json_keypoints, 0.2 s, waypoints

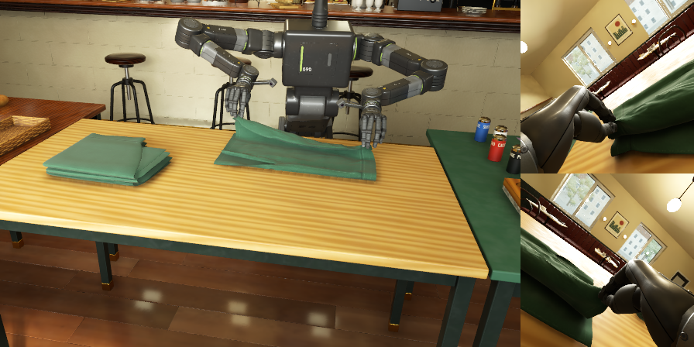R 532 -291 864, 64 -9 -77, 76 -11 64, 0, tips 12 45 123, 21 46 124, 1 53 128, -12 47 121, -28 49 109. L 704 113 837, 64 -8 -77, -76 11 -64, 0, tips 17 -37 125, 22 -53 126, 8 -50 127, -12 -47 122, -28 -49 109. Base. Camera 2035 -177 1339, -91 -2 -42, -4 100 2
{"right": {"points": [455.4, -280.5, 956.2, 524.2, -289.6, 857.9, 539.4, -291.8, 870.7], "thumb": [12.1, 44.9, 123.3], "index": [21.2, 45.6, 124.0], "middle": [0.9, 53.2, 128.2], "ring": [-12.5, 47.0, 121.2], "little": [-28.0, 49.3, 109.4]}, "left": {"points": [627.5, 123.5, 928.8, 696.3, 114.4, 830.4, 711.5, 112.2, 843.3], "thumb": [17.2, -37.3, 125.3], "index": [21.8, -52.7, 126.3], "middle": [8.4, -50.1, 126.9], "ring": [-12.4, -46.7, 122.0], "little": [-27.6, -49.1, 109.5]}, "base": [0.0, 0.0, 0.000]}

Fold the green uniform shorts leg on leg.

{"right": {"points": [456.5, -281.1, 955.9, 525.2, -290.3, 857.5, 540.4, -292.5, 870.3], "thumb": [19.3, 71.8, 109.0], "index": [18.8, 31.2, 116.7], "middle": [4.6, 39.0, 120.3], "ring": [-12.4, 47.3, 121.6], "little": [-27.7, 49.6, 109.4]}, "left": {"points": [629.7, 125.0, 928.0, 697.4, 116.1, 828.8, 712.7, 113.9, 841.5], "thumb": [18.6, -70.7, 109.4], "index": [19.1, -32.3, 116.9], "middle": [4.5, -39.6, 121.1], "ring": [-12.4, -46.8, 122.1], "little": [-27.8, -49.5, 109.4]}, "base": [0.5, 0.4, 0.000]}
